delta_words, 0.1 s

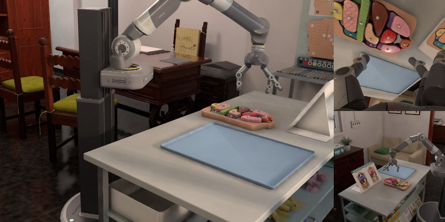R 432 445 1761, -3 99 -13, 95 -1 -30, 109, tips 0 -67 176, 30 123 159, 0 65 178, -30 124 157. Base. Camera 1450, 1 31 95, 100 -4 0

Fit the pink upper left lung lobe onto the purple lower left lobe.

R right 3 up 23 away 27 tipaway 5 cw 1 tipright 1 open 1t500499500i500503497m500500500r500500500 B500500500
